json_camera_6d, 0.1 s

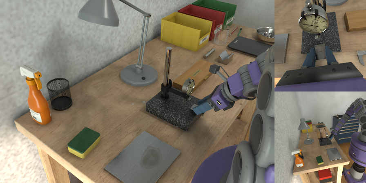R 222 55 933, -54 41 73, 54 -50 68, 34. Camera 665, 1 -80 -60
{"arm": {"position": [0.222, 0.055, 0.933], "rotation": [-0.644, -0.763, -0.052, 0.538, -0.501, 0.678], "gripper": 0.034}}

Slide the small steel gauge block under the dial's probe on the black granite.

{"arm": {"position": [0.213, 0.054, 0.942], "rotation": [-0.643, -0.764, -0.053, 0.542, -0.503, 0.674], "gripper": 0.000}}
